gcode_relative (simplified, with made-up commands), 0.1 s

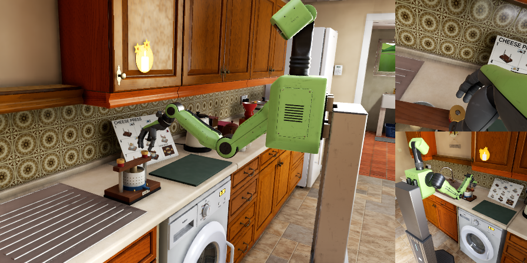R 699 -135 201, 13 29 -95, 93 -36 2, 43, tips 14 18 124, 24 76 125, 6 76 125, -10 40 66. Base. Camera -39 1105 605, 36 -91 -22, -93 -37 4

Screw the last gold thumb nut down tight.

G91 G1 X-6.7 Y1.3 Z6.1 A0.0 B-3.4 C0.3 S67.2
M100 (thumb) -0.4 -4.5 0.0
M100 (index) 0.0 4.4 0.0
M100 (middle) 0.0 4.0 0.0
